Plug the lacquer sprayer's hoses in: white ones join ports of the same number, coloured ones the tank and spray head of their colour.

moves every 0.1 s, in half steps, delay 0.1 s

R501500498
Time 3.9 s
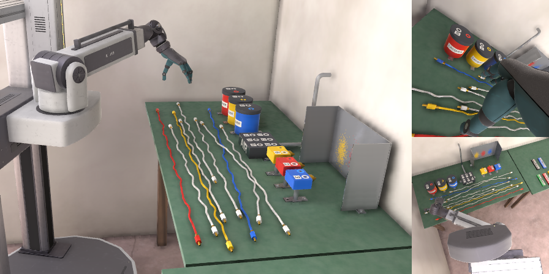C522 R476635737500600499599500488093t515490622i521603619m504605623r487605619l472601598e436588715

Rm500499500
Ri498500500m500485501r500493502l500498501
R504498497i496500500m500461494r500464501l501481507
Ri495500500m501442477r501442485l504457503
Rm502449466r503439464l509440482
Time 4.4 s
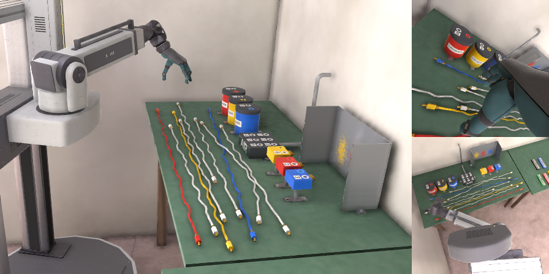C522 R476635737500600499599500488074t515490622i517603619m505555611r487558615l474571605e436588715

Rm502470471r504461462l509452467
Rm501489484r503484472l507474470
Rm501497493l503492484
Rl502498495
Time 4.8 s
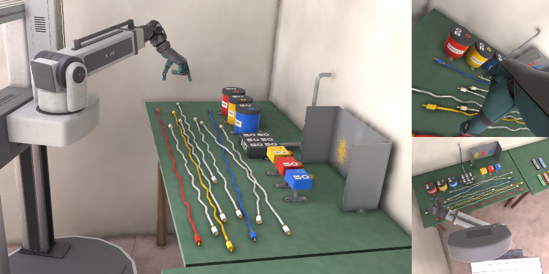C522 R476635737500600499599500488065t515490622i516603619m506537588r491532581l481533573e436588715

R501494498r500499498l501500498
R501482498r500500498e499482502
R501466498e499466502
R502452496e500454500
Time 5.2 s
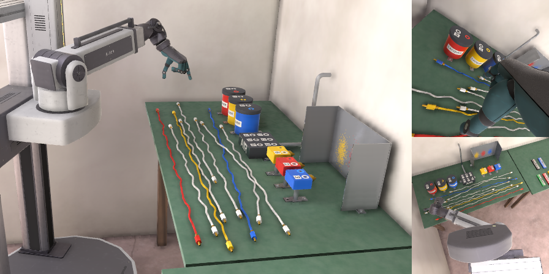C522 R476631737500600499599500488065t515490622i516603619m507536587r491532579l482532571e436583715

R502448496e500452500
R501456498e501458503
R503460499e501460503
R504458497e501458503
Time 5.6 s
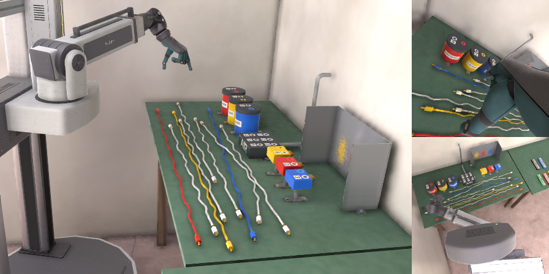C522 R476621738500600499599500488065t515490622i516603619m507536587r491532578l482532571e436574715

R502460496e500460500
R501470498e499468502
R501484498
hold
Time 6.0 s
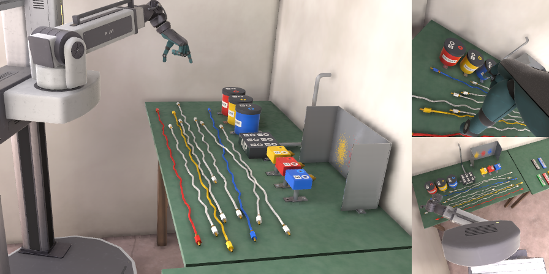C522 R476614737500600499599500488065t515490622i516603619m507536587r491532578l482532571e436567715

hold
hold
hold
R509520478500496504500t500502500i500499500
R517544457500492509500t500505500i499496501
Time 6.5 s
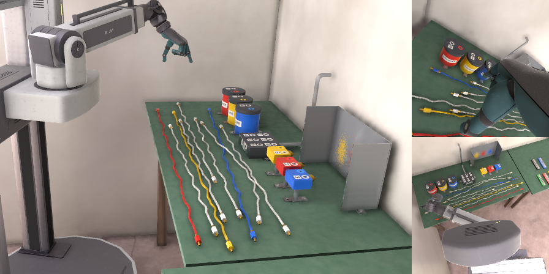C522 R476615737500600499599500488064t515490622i516603619m507536587r491532578l482532571e437568714

R531562442502490514500t500508500i499493502
R547570438504488515500t500510500i499491503
R560574438506486514500t500510499i500490501
R571572439511486514500t500510494i500492498
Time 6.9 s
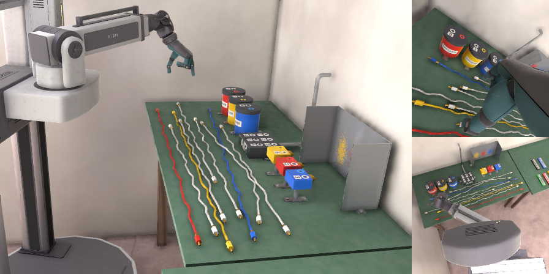C522 R483629725489599501599511497051t515500622i515595621m507536587r491532578l482533571e448578700

R576568438514486512500t500511487i500492492
R579564437517486506500t500509487i500492488
R586562440519488503500t501510490i501491487
R590558447519492498500t501509494i501490491
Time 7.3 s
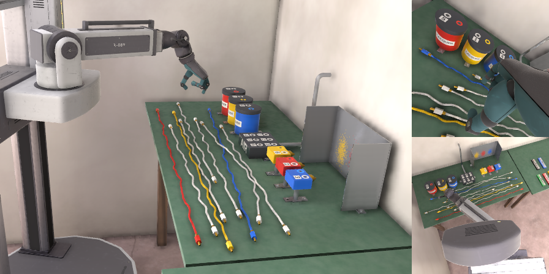C522 R502646711480597512598519510029t516514608i515582610m507536587r491532579l482533571e465590684

R590556458518494496500t502510496i502490496
R588558468516494495500t501510497i501490498
R569566483512494495500t501504498i501494499
R544568497506494496500t500503499i501495499
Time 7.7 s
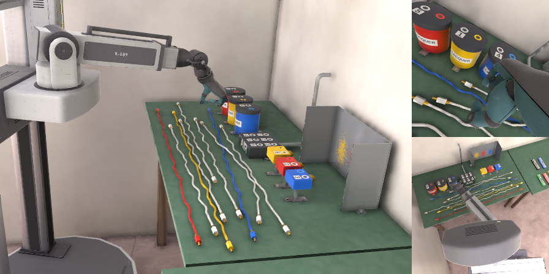C522 R518657705481596521597515517013t517525604i517571605m507536587r491532579l482533571e480603674

R521560508503496499500t500502500
R505548512502498501500
R498528508t500501499i500497499l501500500
Rt501508497i502490496m500499497r500499496l501499497
